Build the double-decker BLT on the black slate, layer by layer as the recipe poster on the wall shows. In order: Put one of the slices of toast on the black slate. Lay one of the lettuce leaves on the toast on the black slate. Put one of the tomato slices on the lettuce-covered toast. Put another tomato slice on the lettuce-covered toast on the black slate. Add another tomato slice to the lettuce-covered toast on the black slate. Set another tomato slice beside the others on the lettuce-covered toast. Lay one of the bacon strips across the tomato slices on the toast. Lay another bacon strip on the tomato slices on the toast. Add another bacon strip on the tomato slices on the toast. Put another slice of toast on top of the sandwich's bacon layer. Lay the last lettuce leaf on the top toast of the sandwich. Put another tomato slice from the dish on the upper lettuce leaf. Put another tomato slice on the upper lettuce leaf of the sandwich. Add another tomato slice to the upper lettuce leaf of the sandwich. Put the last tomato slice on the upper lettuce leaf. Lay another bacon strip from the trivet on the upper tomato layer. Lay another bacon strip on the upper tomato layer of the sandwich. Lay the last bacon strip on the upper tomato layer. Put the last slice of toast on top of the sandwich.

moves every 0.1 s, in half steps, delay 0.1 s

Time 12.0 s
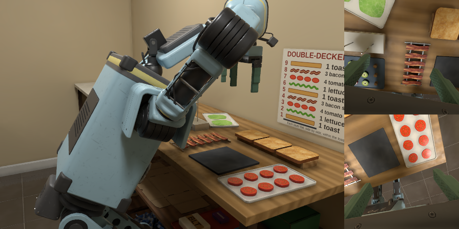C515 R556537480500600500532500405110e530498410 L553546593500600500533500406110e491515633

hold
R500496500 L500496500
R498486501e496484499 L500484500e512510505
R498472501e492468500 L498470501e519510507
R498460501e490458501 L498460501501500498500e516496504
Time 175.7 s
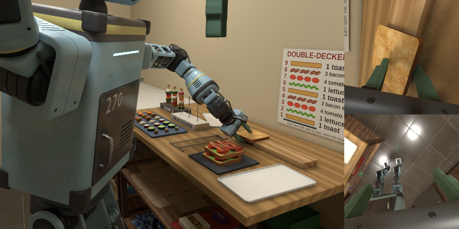C515 R518498372500600500476500403110e450451337 L583604560565568533439573469034e503520585

L491494497503500491500
L493494496504500493490
L493496496504500493490
L494496495504500493497
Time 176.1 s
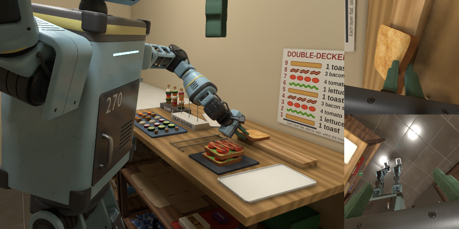C515 R518498372500600500476500403110e450451337 L581603560569563535444578471012e502521586

L495498497503500495500
hold
hold
hold
hold
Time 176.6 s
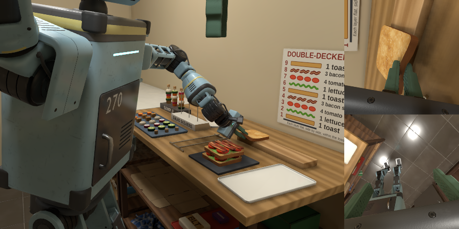C515 R518498372500600500476500403110e451451337 L581603559571561536446579472010e502521586

L500500500500500500504
hold
L500500500500500500497
hold
L502494501
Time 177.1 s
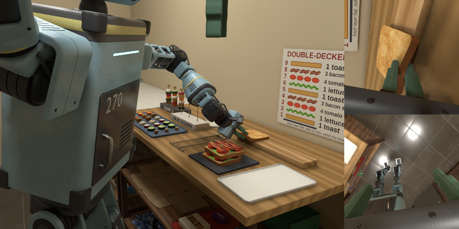C515 R518498372500600500476500403110e451451337 L581603559571561536446579472011e502521586

L502486501
L505474503
L511458507
L517442507500502500500
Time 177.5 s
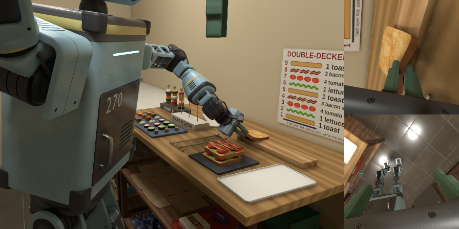C515 R518498372500600500476500403110e451451337 L582599560571561536445579472011e499520587

L519430507500506500500
L518422505501512498500
L515422500501516498500
L508428491499522498500
